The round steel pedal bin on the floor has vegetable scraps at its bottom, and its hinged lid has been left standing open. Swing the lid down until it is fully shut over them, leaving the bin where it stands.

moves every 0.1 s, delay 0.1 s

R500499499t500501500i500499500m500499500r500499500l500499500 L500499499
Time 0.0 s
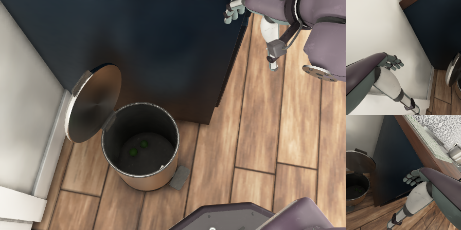C570 R539646338500600500443500582114t515476637i521609641m504609641r487610636l472611618e607552251 L405648297500600500557500418114t515524637i521391641m504391641r487390636l472389618e463558200

R495502498499498500500t500511502i500488500m500488500r500488500l501490503
R487507496498496500500l501489502
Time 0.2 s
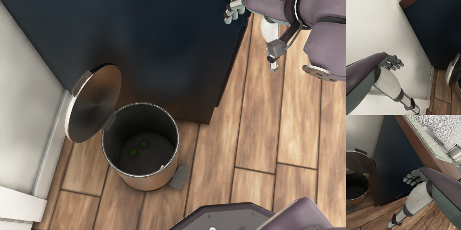C570 R539646338500600500443500582114t515477638i521608641m504609641r487609636l472610619e607552251 L405648296500600500557500418114t515524637i521391641m504391641r487390636l472389618e463558200

R474513493497492501500t500517501i500489500m500488500r500488500l500485501
R462518491496488502500t500514500i500488500m500488500r500488500l500488500
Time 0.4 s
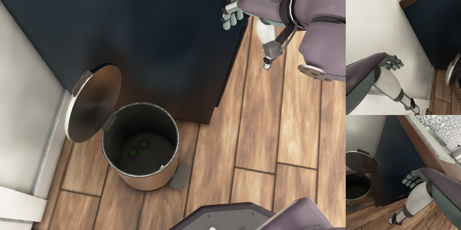C570 R536647337500600498441501580097t515486639i521598641m504599641r487599636l473600621e607552252 L405648296500600500557500418114t515524637i521391641m504391641r487390636l472389618e463558200

R451521490495485503500t500512500i500488500m500488500r500488500l500488500
R444522490495484503500t500505500i500488500m500488500r500488500l500495500
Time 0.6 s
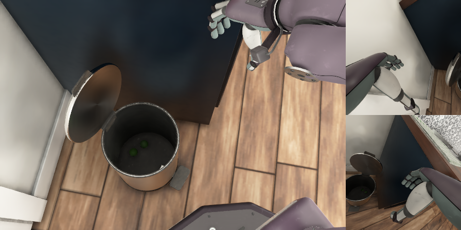C570 R529650336499600496435503576080t515496639i521591641m504591641r487592636l473591621e605552257 L405648296500600500557500418114t515524637i521391641m504391641r487390636l472389618e463558200

R441522491496484504500t500504500i500495500m500495500r500495500l500495500
R440521492498484505500t500501500i500499500m500500499r500497500l500498500
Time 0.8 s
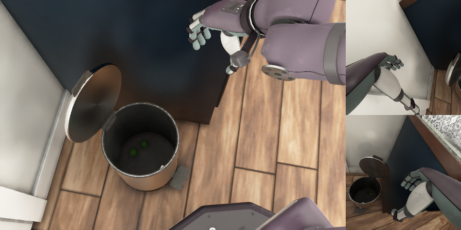C570 R519655334498600492427504568070t515499639i521584641m504584641r488584636l473587621e600553264 L405648296500600500557500418114t515524637i521391641m504391641r487390636l472389618e463558200

R439520495499484506500t500507501i500498500m500500499
R438518496500484507500t500499500i500499500m500499500
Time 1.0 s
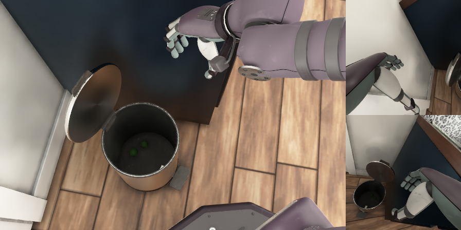C570 R508658333496599491421503561068t515501639i521584641m504585640r488584636l473586621e595555272 L405648296500600500557500418114t515524637i521391641m504391641r487390636l472389618e463558200

R438517499501485508500t500504500i500497499m500498500
R439517500502485509500t500497500i500499500m500501501
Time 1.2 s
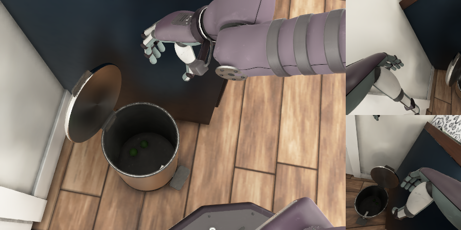C570 R497662332493599490415500553065t515503640i521582641m504584640r488583636l473586621e590557279 L405648296500600500557500418114t515524637i521391641m504391641r487390636l472389618e463558200

R440517502504486511500t500504500i500497500m500499500
R440518504505486512500t500499500i500501501
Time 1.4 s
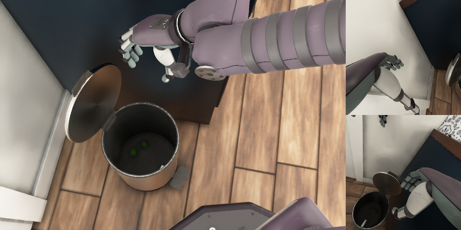C570 R485665332489599490411495545065t515503640i521581640m504584640r488583636l473586621e584561286 L405648296500600500557500418114t515524637i521391641m504391641r487390636l472389618e463558200

R441519506507487514500i500501500m500498500
R444521509508487515500
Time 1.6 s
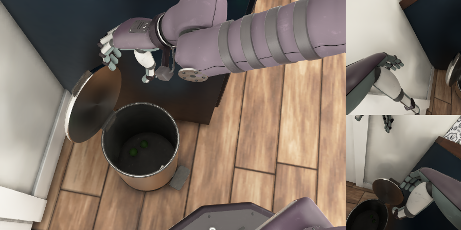C570 R474668333483598492408487537063t515504640i521581641m504583640r488583636l473586621e578565292 L405648296500600500557500418114t515524637i521391641m504391641r487390636l472389618e463558200

R449523510510488517500
R455524511510489518500
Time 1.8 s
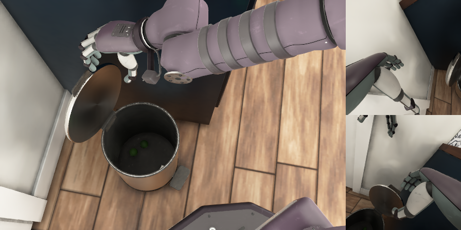C570 R464672335475597495407477528064t515503640i521582641m504582640r488583636l473586621e571570297 L405648296500600500557500418114t515524637i521391641m504391641r487390636l472389618e463558200

R462525511511491518500
R470524511510493517500
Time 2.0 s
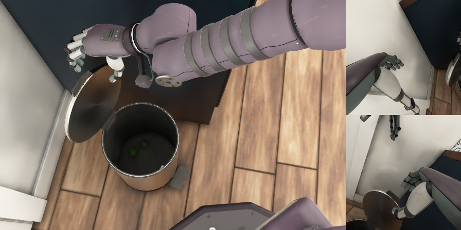C570 R457675336467594498408469522064t515503640i521582641m504582640r488583636l473586621e565575301 L405648296500600500557500418114t515524637i521391641m504391641r487390636l472389618e463558200

R478521510509494514500
R486516507507496511500
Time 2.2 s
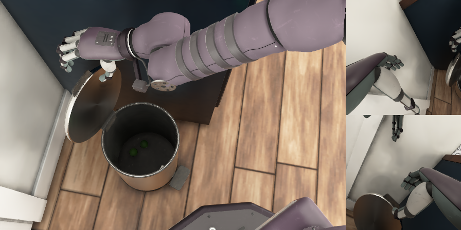C570 R449681339456590502411456514064t515503640i521582641m504582640r488583636l473586621e560580305 L405648296500600500557500418114t515524637i521391641m504391641r487390636l472389618e463558200

R492510505505498507500
hold
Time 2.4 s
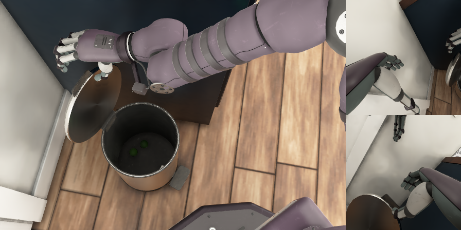C570 R447683340450587505414450510064t515503640i521582641m504582640r488583636l473586621e557585307 L405648296500600500557500418114t515524637i521391641m504391641r487390636l472389618e463558199

hold
L501499500
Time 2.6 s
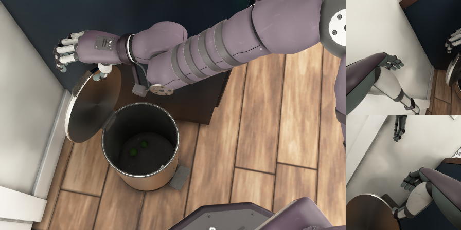C570 R446684341449586506415448509064t515503640i521582641m504582640r488583636l473586621e556586308 L405648296500600500557500418114t515524637i521391641m504391641r487390636l472389618e463558199

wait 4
R501498499
hold
hold
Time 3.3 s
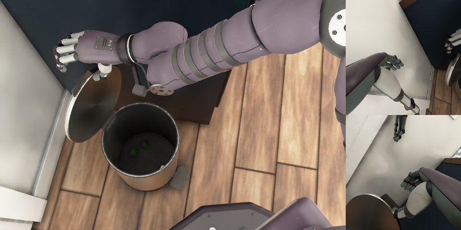C570 R446684341449586506415448509064t515503640i521582641m504582640r488583636l473586621e556586308 L405648297500600500557500418114t515524637i521391641m504391641r487390636l472389618e463558200

hold
R500509500
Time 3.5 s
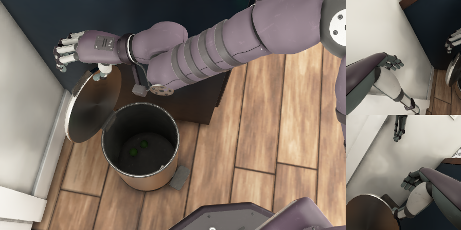C570 R446684341449586506415448509064t515503640i521582641m504582640r488583636l473586621e556586308 L405648297500600500557500418114t515524637i521391641m504391641r487390636l472389618e463558200

R500520500
R500532500
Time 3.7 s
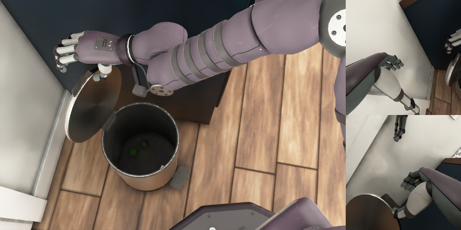C570 R446685341449586506415448509064t515503640i521582641m504582640r488583636l473586621e556586308 L405648297500600500557500418114t515524637i521391641m504391641r487390636l472389618e463558200

R500536499
R502536498500499501500e487524509
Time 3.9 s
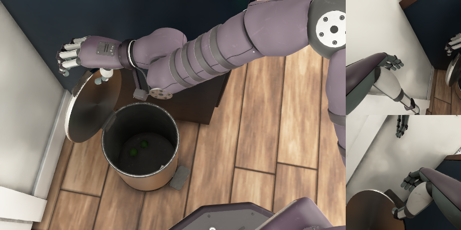C570 R446691341449586506415449509064t515503640i521582641m504582640r488583636l473586621e554589310 L405648297500600500557500418114t515524637i521391641m504391641r487390636l472389618e463558200

R506533497
R514523492
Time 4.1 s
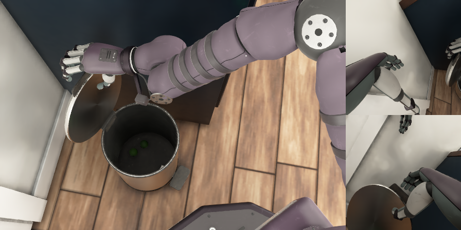C570 R446698340448585505415448509064t515503640i521582641m504582640r488583636l473586621e552594311 L405648297500600500557500418114t515524637i521391641m504391641r487390636l472389618e463558200

R523513486500500502500
R535507479500500503500
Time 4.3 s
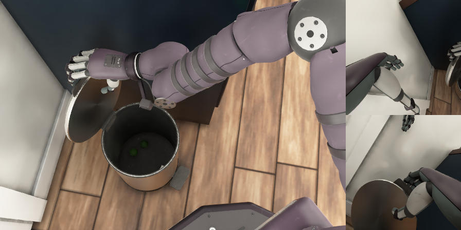C570 R448702339448585505415448508064t515503640i521582641m504582640r488583636l473586621e551596313 L405648297500600500557500418114t515524637i521391641m504391641r487390636l472389618e463558200

R545507473500499505500
R551510469501498506500
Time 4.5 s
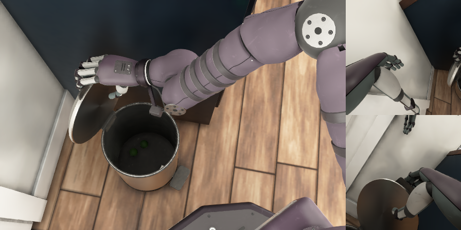C570 R455703335446584505416446508065t515503640i521583641m504582640r488583636l473586621e553595313 L405648297500600500557500418114t515524637i521391641m504391641r487390636l472389618e463558200

R552514466500498506500i500498500
R552519465500498507500
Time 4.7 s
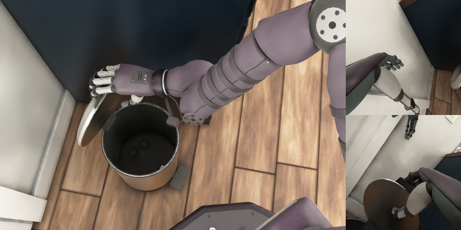C570 R463705330443582506419442507065t515503640i521583641m504582640r488583636l473586621e558594314 L405648297500600500557500418114t515524637i521391641m504391641r487390636l472389618e463558200

R550524465500498507500
R549530467500497507500
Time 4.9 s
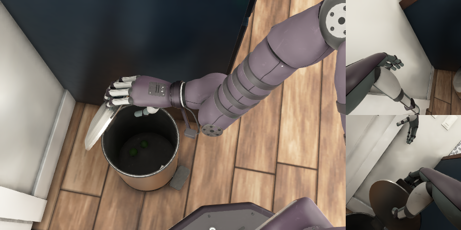C570 R472708324439579505421439506064t515503640i521582641m504582640r488583636l473586621e562595316 L405648297500600500557500418114t515524637i521391641m504391641r487390636l472389618e463558200

R546534469500497507500i500499500
R542540471500498507500
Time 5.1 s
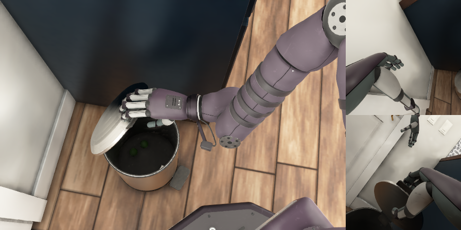C570 R481713318436577504423436505064t515503640i521582641m504582640r488583636l473586621e566599319 L405648297500600500557500418114t515524637i521391641m504391641r487390636l472389618e463558200

R538544473500498507500
R533548476500498506500
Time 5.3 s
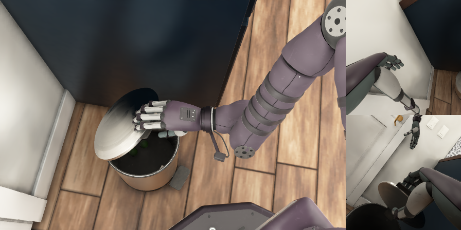C570 R488720313433574504426433504064t515503640i521581641m504582640r488583636l473586621e569607322 L405648297500600500557500418114t515524637i521391641m504391641r487390636l472389618e463558200

R528549481500498506500i500501500e509560513
R522548485e504557508
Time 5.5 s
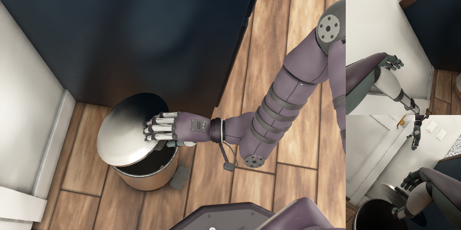C570 R493729309430571503429430503064t515502640i521581641m504582640r488583636l473586621e571617326 L405648297500600500557500418114t515524637i521391641m504391641r487390636l472389618e463558200

R517544489500499503500
R511539493500500502500
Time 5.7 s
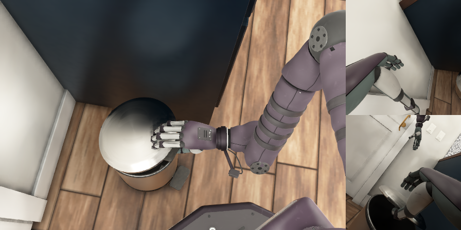C570 R497737307428569503431428503065t515502640i521582641m504582640r488583636l473586621e572628327 L405648297500600500557500418114t515524637i521391641m504391641r487390636l472389618e463558200

R507533496
R504527498
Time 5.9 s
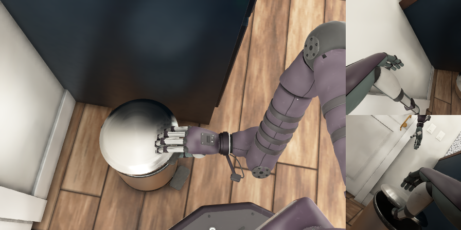C570 R499744305427568503432427503065t515502640i521582641m504582640r488583636l473586621e573636328 L405648297500600500557500418114t515524637i521391641m504391641r487390636l472389618e463558200

R502521499
R501514499t499500500
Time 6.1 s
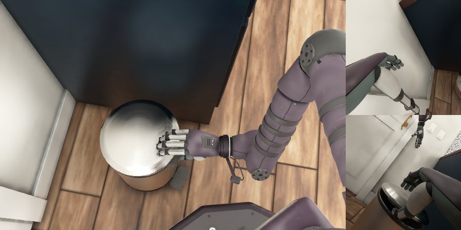C570 R499749305427568503432427503065t515502640i521582641m504582640r488583636l473586621e573642328 L405648297500600500557500418114t515524637i521391641m504391641r487390636l472389618e463558200

R500510499
R500506500
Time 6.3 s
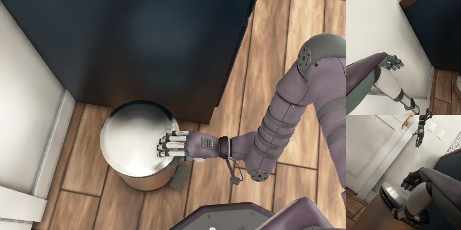C570 R499752305427568503432427503065t515502640i521582641m504582640r488583636l473586621e573645327 L405648297500600500557500418114t515524637i521391641m504391641r487390636l472389618e463558200

R500505500
R500504500
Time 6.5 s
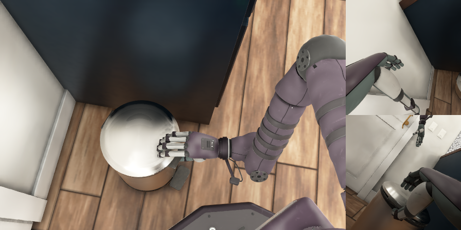C570 R499753305427568503432427503066t515501640i521582641m504582640r488583636l473586621e573646327 L405648297500600500557500418114t515524637i521391641m504391641r487390636l472389618e463558200

R500504500
R500504500
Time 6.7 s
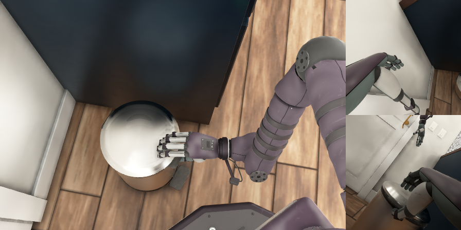C570 R499754305427568503432427503066t515501640i521582641m504582640r488583636l473586621e573647327 L405648297500600500557500418114t515524637i521391641m504391641r487390636l472389618e463558200

R501504500
R501504499
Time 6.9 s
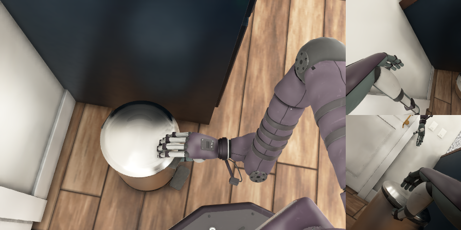C570 R499755305427568503432427503066t515501640i521582641m504582640r488583636l473586621e573648327 L405648297500600500557500418114t515524637i521391641m504391641r487390636l472389618e463558200

R502504498t500501500
R507503495500500499500
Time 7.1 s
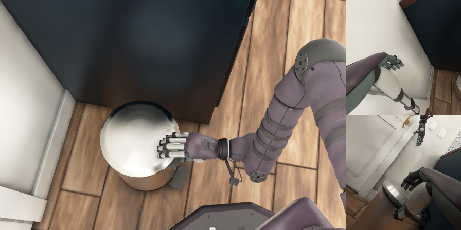C570 R500756305427568503432427503065t514502640i521582641m504582640r488583636l473586621e573648327 L405648297500600500557500418114t515524637i521391641m504391641r487390636l472389618e463558200

R514499492500500497500t501494500i500506500m500506500r500506500l500506500
R521486488500501495500t500482500i500518500m500518500r500518500l500518500
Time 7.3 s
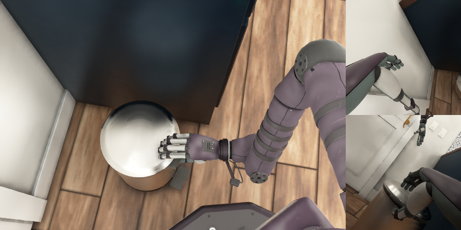C570 R501756304428569503431427503065t515502640i521582641m504582640r488583636l473586621e573649327 L405648297500600500557500418114t515524637i521391641m504391641r487390636l472389618e463558200

R525471486500502492500t500474498i500525500m500524501r500522501l500522499
R521454487500502492500i500520500m500521500r500520500
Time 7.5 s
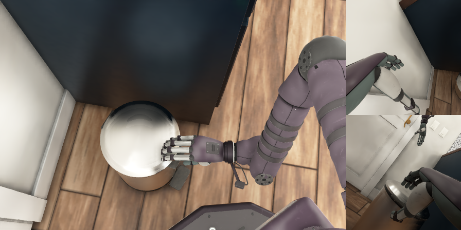C570 R505754302430571503429430503089t515490640i521594641m504594641r487595636l473599621e574647327 L405648297500600500557500418114t515524637i521391641m504391641r487390636l472389618e463558200

R513443491499502492500e501432499
R503439496499501495500m500504499l500503499e498428495
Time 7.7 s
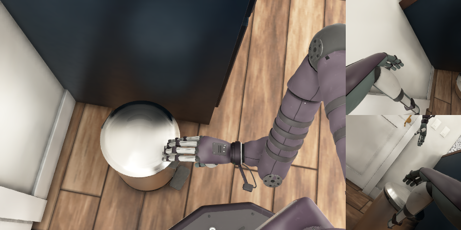C570 R509746300434575504425434504114t515477638i521608641m504608641r487608637l472608619e576638328 L405648297500600500557500418114t515524637i521391641m504391641r487390636l472389618e463558200

R498441500l500503499
R496453501500500498500
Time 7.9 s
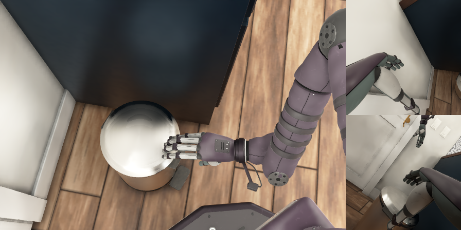C570 R509735300436577504423436505114t515475637i521609641m504609641r487610636l472610619e576625327 L405648297500600500557500418114t515524637i521391641m504391641r487390636l472389618e463558200

R497465502500500499500
R498480501
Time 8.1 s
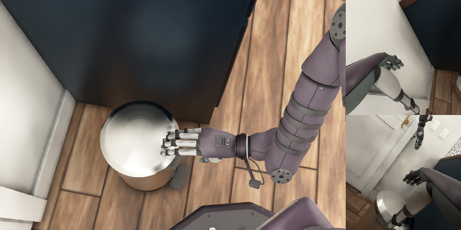C570 R509727300437578504422437505114t515475637i521609641m504609640r487610636l472611618e576615325 L405648297500600500557500418114t515524637i521391641m504391641r487390636l472389618e463558200

hold
hold
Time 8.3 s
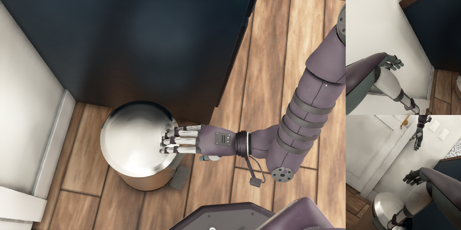C570 R508724300437578504422437505114t515475637i521609641m504609640r487610636l472611618e576610324 L405648297500600500557500418114t515524637i521391641m504391641r487390636l472389618e463558200

hold
hold
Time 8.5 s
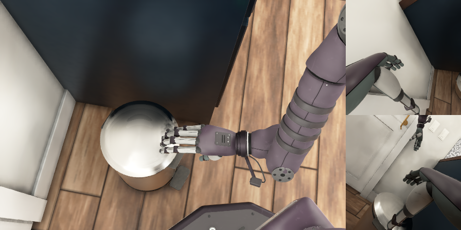C570 R508724300437578504422437505114t515475637i521609641m504609640r487610636l472611618e576609324 L405648297500600500557500418114t515524637i521391641m504391641r487390636l472389618e463558200

hold
hold
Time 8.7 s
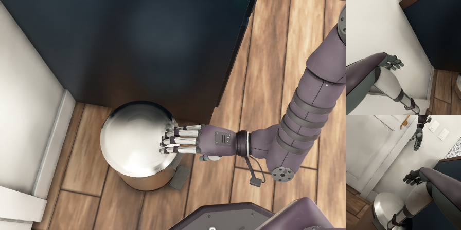C570 R508724300437578504422437505114t515475637i521609641m504609640r487610636l472611618e576609324 L405648297500600500557500418114t515524637i521391641m504391641r487390636l472389618e463558200

hold
hold
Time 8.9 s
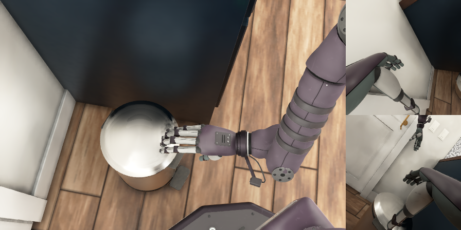C570 R508724300437578504422437505114t515475637i521609641m504609640r487610636l472611618e576609324 L405648297500600500557500418114t515524637i521391641m504391641r487390636l472389618e463558200

hold
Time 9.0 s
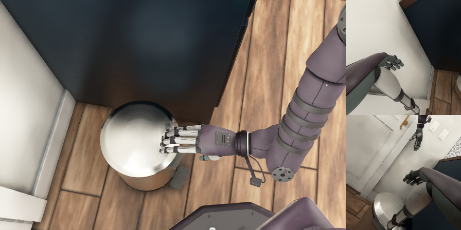C570 R508724300437578504422437505114t515475637i521609641m504609640r487610636l472611618e576609324 L405648297500600500557500418114t515524637i521391641m504391641r487390636l472389618e463558200

hold
hold
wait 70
done
